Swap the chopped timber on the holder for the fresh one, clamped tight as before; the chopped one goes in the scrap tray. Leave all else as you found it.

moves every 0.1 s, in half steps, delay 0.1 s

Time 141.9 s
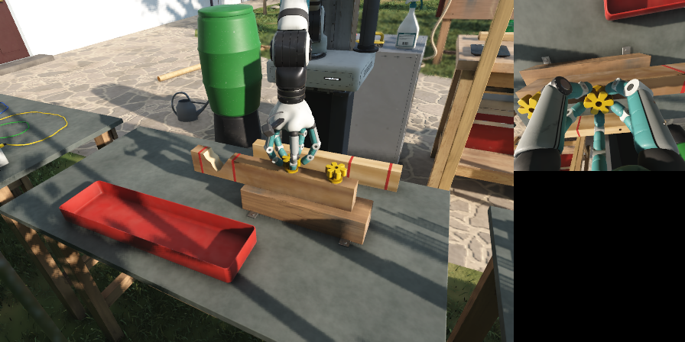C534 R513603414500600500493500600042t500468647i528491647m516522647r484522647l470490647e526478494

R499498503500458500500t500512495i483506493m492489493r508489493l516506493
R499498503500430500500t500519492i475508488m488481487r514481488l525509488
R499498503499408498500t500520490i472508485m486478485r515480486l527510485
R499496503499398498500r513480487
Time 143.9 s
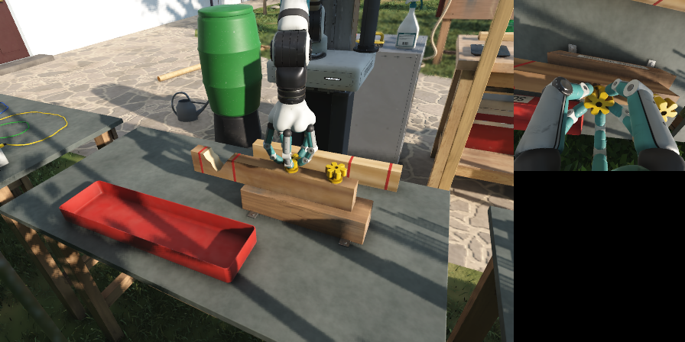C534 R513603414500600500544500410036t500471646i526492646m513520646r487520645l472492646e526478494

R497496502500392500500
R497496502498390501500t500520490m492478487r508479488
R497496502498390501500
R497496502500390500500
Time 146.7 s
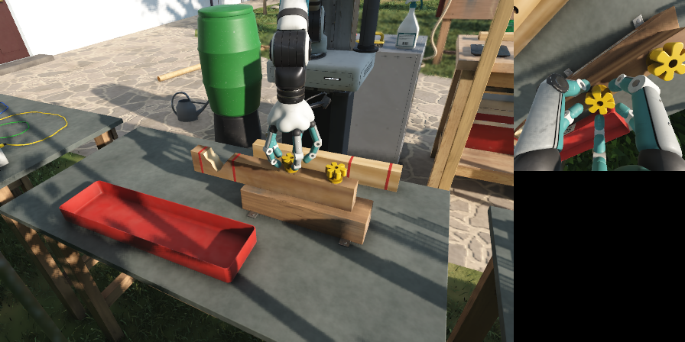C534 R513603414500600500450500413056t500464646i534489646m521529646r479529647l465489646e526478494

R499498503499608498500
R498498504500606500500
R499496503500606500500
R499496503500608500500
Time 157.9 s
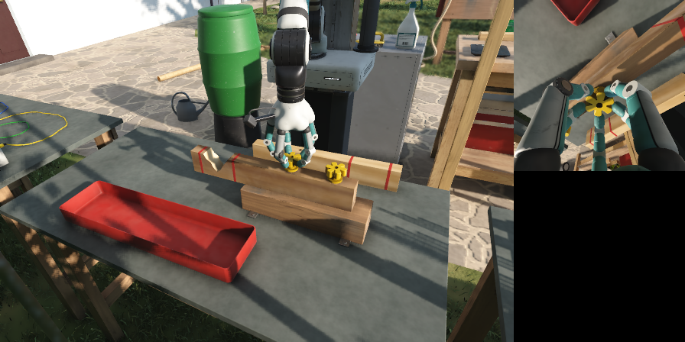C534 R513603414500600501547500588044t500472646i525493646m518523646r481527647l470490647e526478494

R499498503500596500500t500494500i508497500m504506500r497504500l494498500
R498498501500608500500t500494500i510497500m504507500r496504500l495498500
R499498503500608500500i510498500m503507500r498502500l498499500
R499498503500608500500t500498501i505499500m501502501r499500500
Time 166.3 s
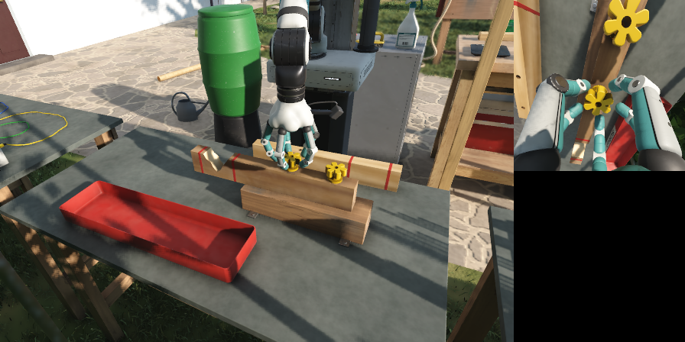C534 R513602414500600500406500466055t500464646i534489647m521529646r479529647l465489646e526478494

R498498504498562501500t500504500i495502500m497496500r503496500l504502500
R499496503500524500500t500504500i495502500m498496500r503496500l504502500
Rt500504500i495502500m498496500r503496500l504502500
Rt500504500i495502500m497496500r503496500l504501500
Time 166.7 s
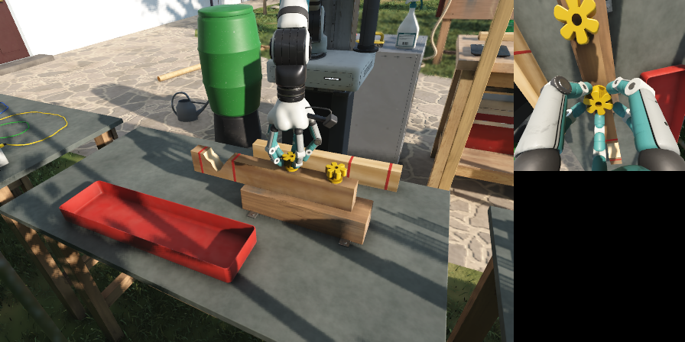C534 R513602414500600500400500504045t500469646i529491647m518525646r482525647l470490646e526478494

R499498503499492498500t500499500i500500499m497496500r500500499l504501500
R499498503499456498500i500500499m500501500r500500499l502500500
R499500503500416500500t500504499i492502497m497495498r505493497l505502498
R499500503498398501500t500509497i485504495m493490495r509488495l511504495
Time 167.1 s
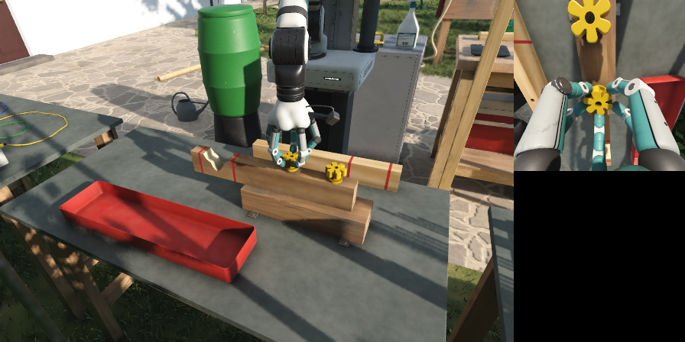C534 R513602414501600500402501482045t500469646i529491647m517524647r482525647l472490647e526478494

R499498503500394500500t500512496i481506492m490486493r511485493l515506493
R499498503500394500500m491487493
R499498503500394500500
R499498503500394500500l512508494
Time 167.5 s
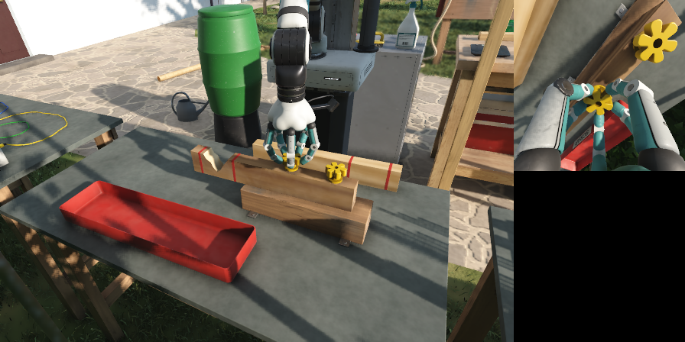C534 R513602414500600500443500418040t500472646i528492647m516523646r483523647l474489646e526478494

R498498504500394500500i482505492m492487493
R498498504500394500500r511487493
R498498504500394500500
R498498504500394500500
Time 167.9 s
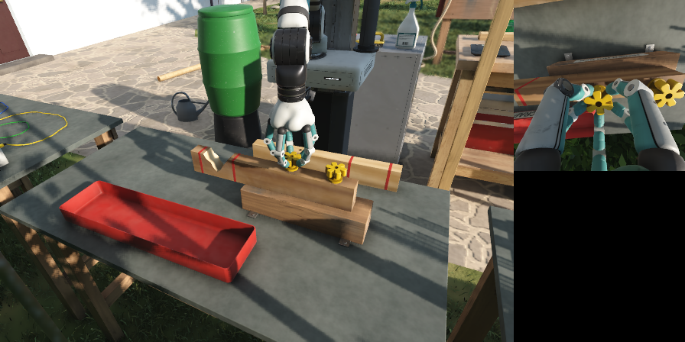C534 R513602414500600500517500401040t500473646i528492647m516523647r483523647l475489646e526478494

R498498504500394500500
R498498504500394500500t500508496i482504492m492486493l511509494
R498496504500394500500
R497496502498394501500
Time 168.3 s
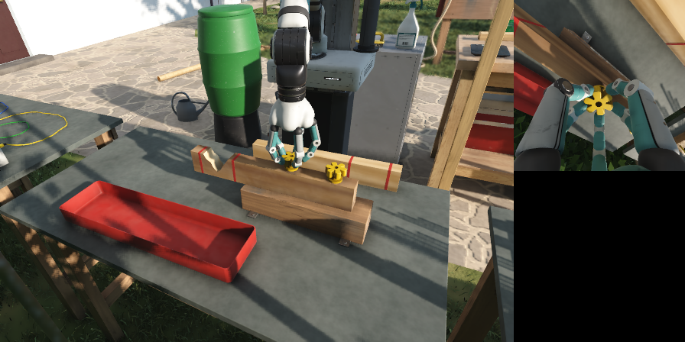C534 R513602414500600501581500442040t500473646i528492647m516523647r483523647l475490646e526478494

R497496502498394501500
R497494502498394501500
R498494501500394500500
R498494501500404500500
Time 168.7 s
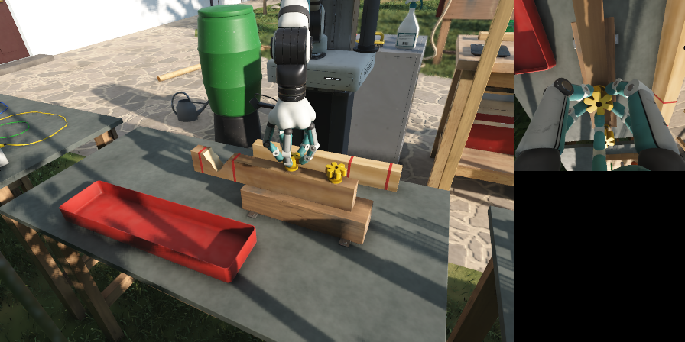C534 R513602414500600500599500516040t500473646i528492647m516523647r483523647l474490646e526478495

R498494501498442501500
R498492501
Ri482505491r511486492l511509494
hold
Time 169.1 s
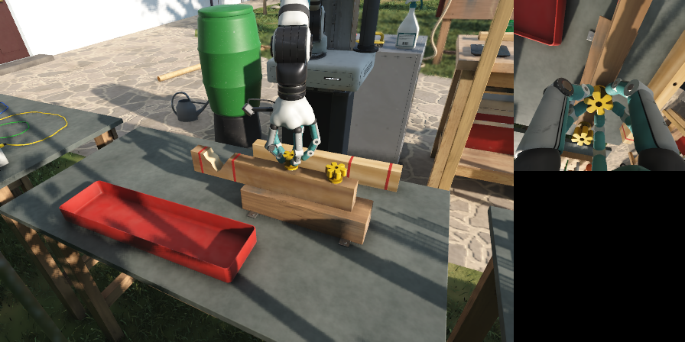C534 R513601414500600500587500550040t500473646i528491647m516523647r483523647l474490646e526478495

R498496501500500500500
hold
hold
R499490503
R500482500500506500500
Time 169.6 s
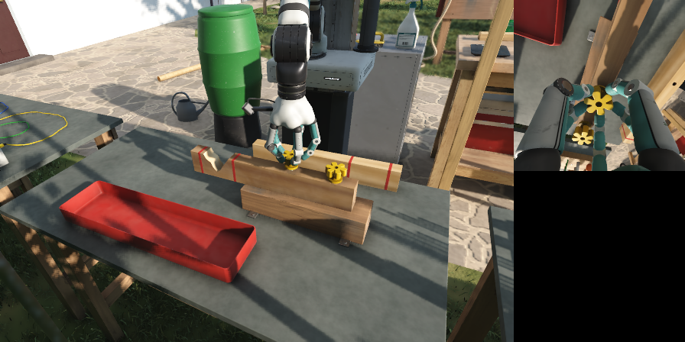C534 R513601414500600500587500550040t500473646i528491647m517523647r484523647l474491646e526478495

R499466487500530500500
R496458464500558500500
R495470437500582500500
R494488413500594500500
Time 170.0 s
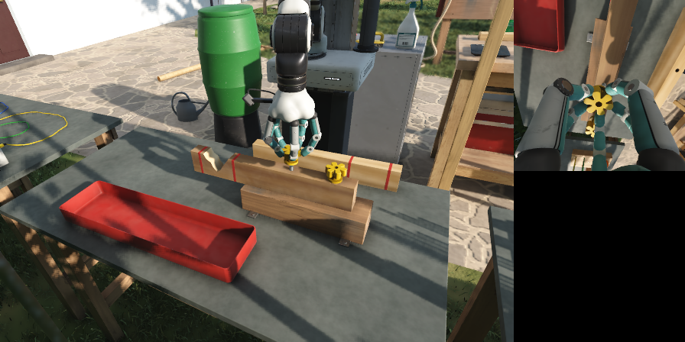C534 R513595410500600500595500530040t500473646i528491647m517523647r484523647l474491646e527478495

R492502403500600500500
R492510403500602500500t500508497i482506492m491487493l510509495
R494526409498602501500
R495542418498602501500
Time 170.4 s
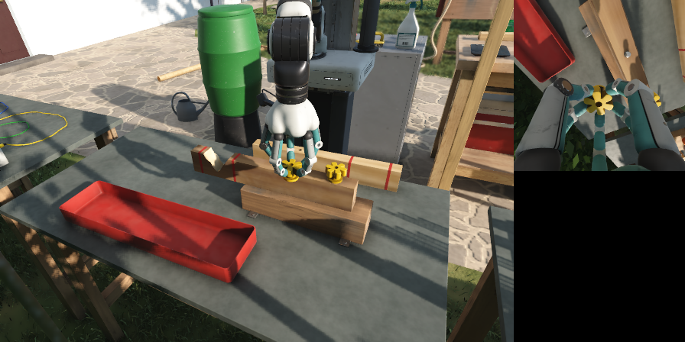C534 R511595390500600501591501459040t500473646i528491647m516523647r484523647l474491646e525490481

R494564435497602499500
R495580451497602499500
R496592472498602501500
R500596488498602501500
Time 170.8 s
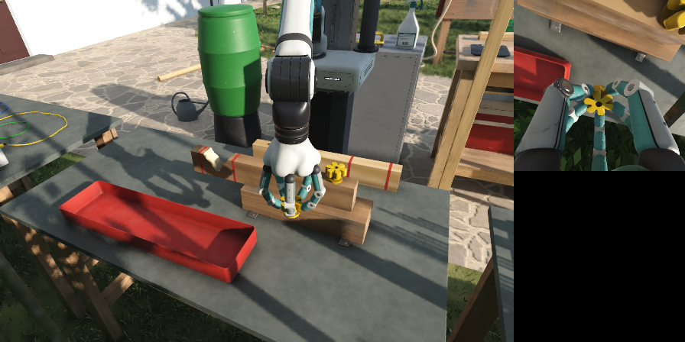C534 R510611374500600501530501405040t500473646i528492647m516523647r484523647l474491646e523511466

R499596498498600501500
R499590503497594499500
R498576504497568499500
R498554504498538501500
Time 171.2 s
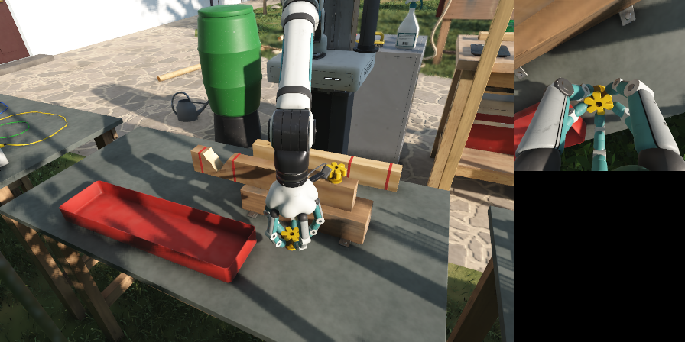C534 R510629373500600501467501406040t500473646i528492647m516523647r484523647l474491646e523519463

R499534503500516500500
R501520502
R499508503
hold
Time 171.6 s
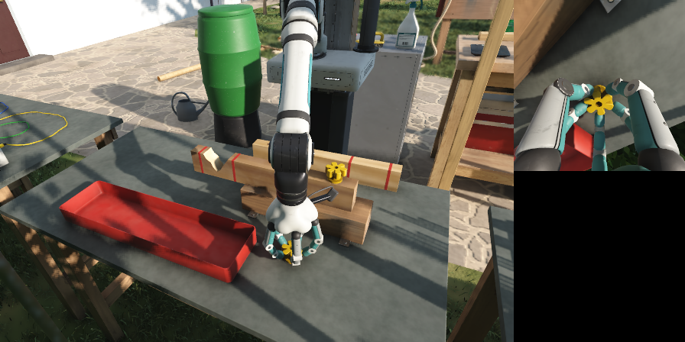C534 R510638373500600501451501413040t500473646i528492647m516523647r484523647l474491646e523525461

hold
Rt500507497i482507491m490487493l509509495
R499500503t500506498i486505494m493490495r509489494l507506497
Rt500502499i495502498m497497498r503496498l503502499
R499498503t500499500i500499500m501500500r500501500l499500500
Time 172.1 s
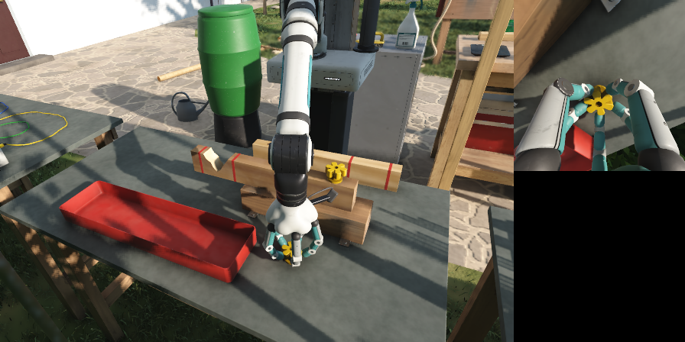C534 R510638373500600500451500413040t500472646i528492647m516523647r483523647l474490646e523525461

Ri501500500m501500500
Rt500499500m501500500r500501500l499500500
Rt500499500i501500500m500501500r500501500l499500500
Rt500497500i502499500m502502500r498502500l497500500
Rt500492500i507497500m504506500r495506500l492499500
Rt500490500i508497499m506508499r494507499l490498500
Rt500493500m504506499
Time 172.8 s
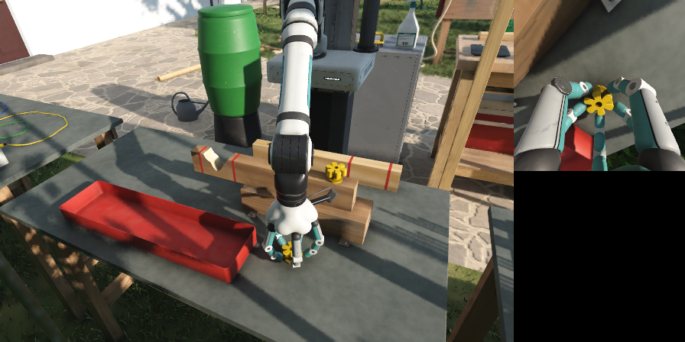C534 R510639373500600500451501413049t500468646i532490647m519526647r481527647l470489646e523525461

Ri503499499m502503500r498503500
Ri501499500
R499496503
R499490503
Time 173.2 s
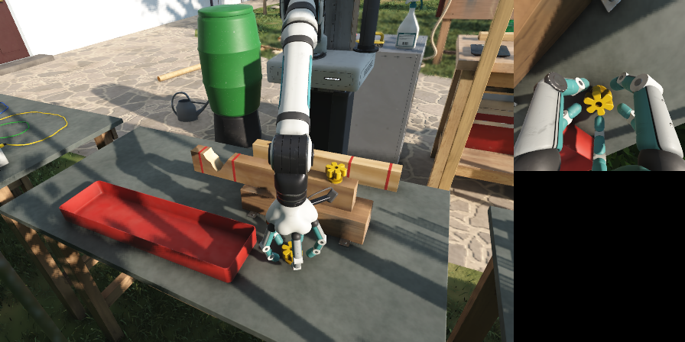C534 R510639373500600500451501413063t500461646i538488646m523532647r477532647l462487646e523525461

R499482503
R499470503500504500500
R499456503500516500500
R499428503498548501500
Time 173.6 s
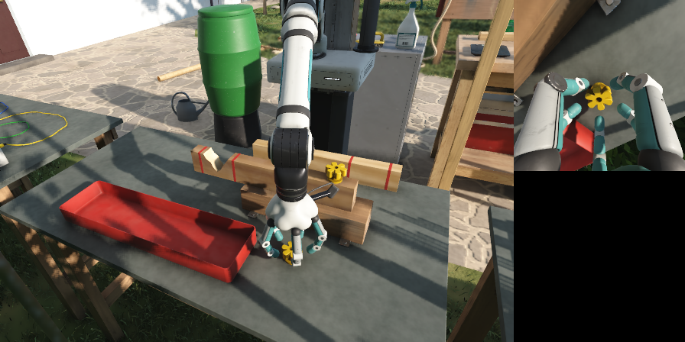C534 R510634373500600501449501414063t500461646i538488647m523532647r477532647l462487646e523523462

R499404503498582501500
R502388506500600500500
R508388512502606499500
R520396523502606499500
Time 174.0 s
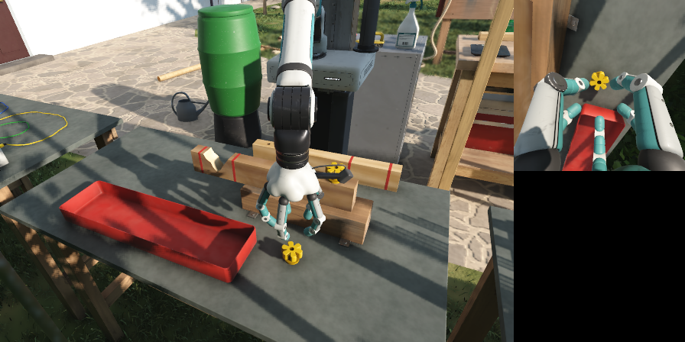C534 R511614373500600500409500458063t500461646i538488647m523532647r477532647l462487646e523512466

R531406537500604500500
R546428553500600500500
R559452566500598500500
R565474572500596500500
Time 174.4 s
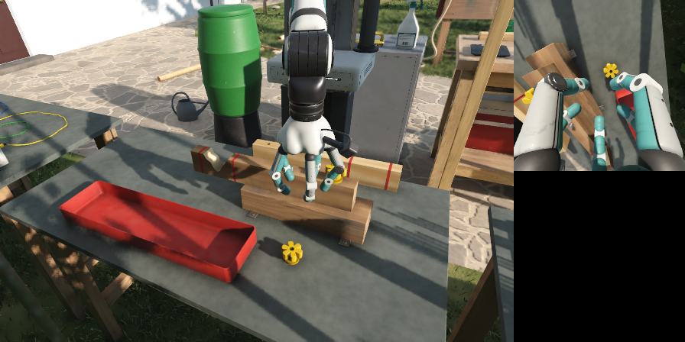C534 R519597382500600500405500532063t500461646i538488647m523532647r477532647l462487646e527497475

R565488572502594499500
R563502571502594499500
R560518568500594500500
R549532554500582500500t500502500i498501500m498497500r502497500l502501500
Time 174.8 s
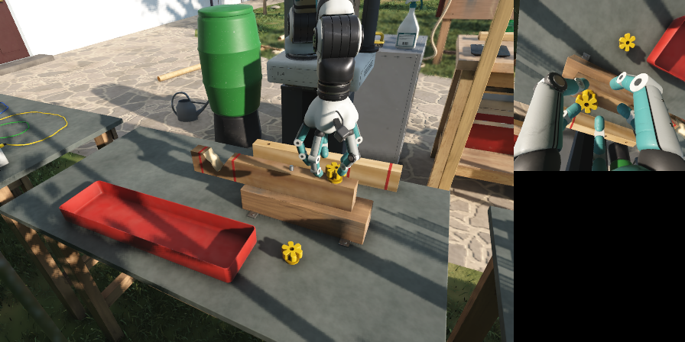C534 R533596397499600500448500586063t500461646i538488647m523532647r477532647l462487646e533484486

R524542530502548499500t500504500i495502500m497496500r503496500l504502500
R506540510m497496500r503496500
R498522504500502500500t500504500i495501500m497496500r503496500l504502500
Rt500504500i495501500m497496500r503496500l504501500
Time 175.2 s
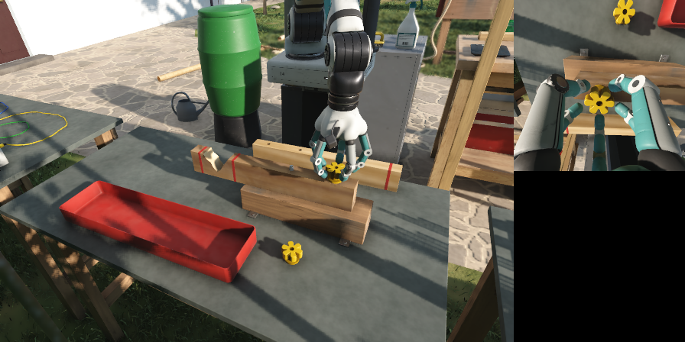C534 R538604402500600500476499597054t500464646i534489647m520528647r480529647l466489646e536484487

R499496503499500498500t500504500i495501500m497496500r503496500l504501500
Rt500504500i495502500m497496500r503495500l504501500
Rt500504500i495502500m497496500r503495500l504501500
Rt500504500i501500500m500499500r503495500l504501500
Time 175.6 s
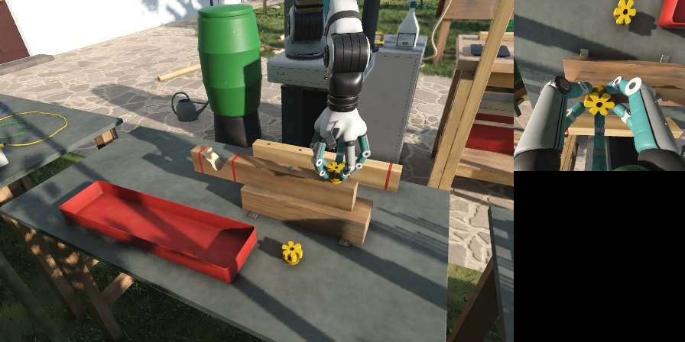C534 R538604402500600500476500597045t500469646i530490647m517525647r483524647l470490646e536484487

Rt500499500r503495499l504501500
R499498503500498500500i501500499r501499499l504502500
R499498503500488500500l504502500
R498498501500470500500l502501500
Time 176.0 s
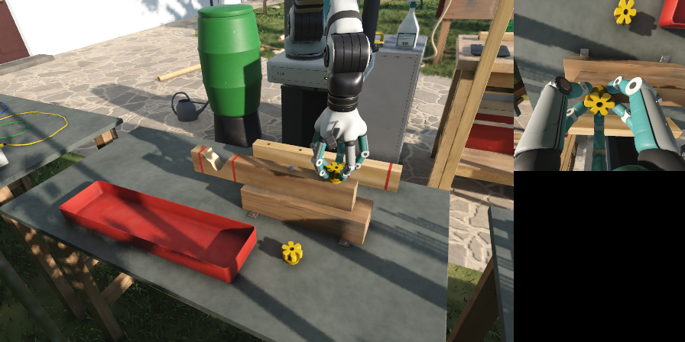C534 R538604402500600500474500597043t500468647i531490647m518525647r484521647l473491647e536484487

R498498501500450500500t500506498i492502497m495492496r506493497l507502497
R498498501498424501500t500513495i483505493m489484492r512485492l515505492
R499498503498404501500t500519491i474508487m484477485r517478485l524507485
R498496501499396498500i474508487m484476485r517479485l524507486
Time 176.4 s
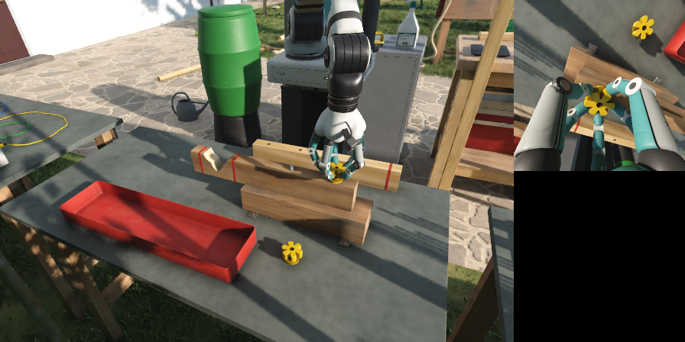C534 R538604402499600500435500576039t500471646i529491646m516524646r484519646l476493646e536484487

R498496501499396498500i474508486l522506487
R498496501500396500500m486476486r518481486
R501496502500396500500t500517492r519482486
R501496502500396500500
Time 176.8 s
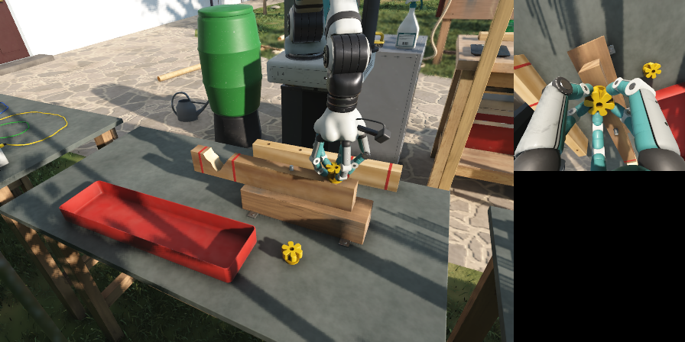C534 R537604402500600500400500500037t500472645i528492646m515524646r484517646l477493645e536484487

R501496502499396498500
R501496502500396500500
R501496502500396500500
R501496502500394500500i474507487m487476486r519483486l521507488
